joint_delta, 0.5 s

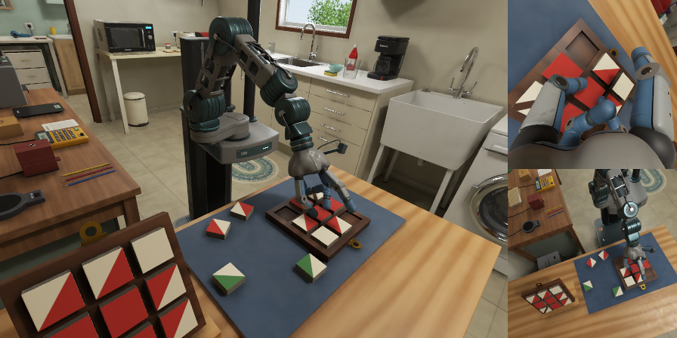R joints 70 -82 22 107 5 18 93, 627 -78 57, 54 3 -84, 10 -99 3, 32, tips 0 -25 160, 94 0 157, 0 26 159, 23 0 99. Torso joints 528. Base. Camera 970 -569 494, -68 52 -51, 58 81 6

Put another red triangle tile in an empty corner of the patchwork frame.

R510503483504488511484505t500496498i500500500m500500500r500500500 B500500500
